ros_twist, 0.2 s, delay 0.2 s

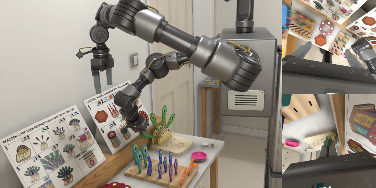R 535 -235 875, -19 -50 -85, 94 -35 0, 4. L 584 113 1245, 0 0 -100, 0 -100 0, 110. Base. Camera 100 1225 1571, 27 -92 -29, -96 -27 -6

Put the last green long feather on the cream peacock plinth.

right_twist: {linear: {x: 0.007, y: -0.037, z: -0.017}, angular: {x: -0.03, y: 0.01, z: 0.00}}
right_gripper: {position: 0.000}
left_twist: {linear: {x: 0.000, y: 0.000, z: 0.000}, angular: {x: 0.00, y: 0.00, z: 0.00}}
left_gripper: {position: 0.110}
cmd_vel: {linear: {x: 0.000, y: 0.000}, angular: {z: 0.00}}
